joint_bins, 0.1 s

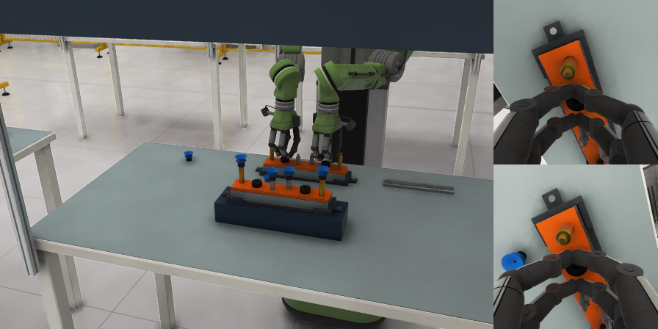R joints -11 -9 41 75 128 137 -19, 470 -124 70, 0 0 -100, -93 37 0, 0, tips 18 -8 143, 18 3 143, -18 6 143, -18 -5 142. L joints -26 -8 53 57 135 127 -41, 467 8 70, 0 0 -100, 93 -37 0, 0, tips 19 3 144, 18 -6 147, -18 -4 145, -18 6 146. Torso joints 820. Base. Camera 1905 266 726, -85 -31 -42, -33 94 -3

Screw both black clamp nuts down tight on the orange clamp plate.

128 126 133 123 130 124 88 0 128 124 130 128 134 131 128 134 131 128 122 131 128 130 122 134 126 131 169 0 128 125 126 128 131 124 128 131 125 128 126 124 128 128 128 128
